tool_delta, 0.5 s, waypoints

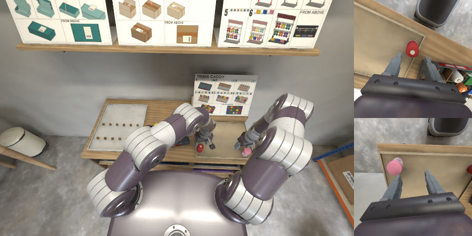R 404 820 347, -1 100 1, -98 -1 -18, 60. L 153 820 370, -1 100 0, -98 -1 -18, 57. Base. Camera 1757, 0 82 57, 100 0 0

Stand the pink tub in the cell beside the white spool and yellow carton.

R523443499501501500500 L501498500501500500500 B500500500
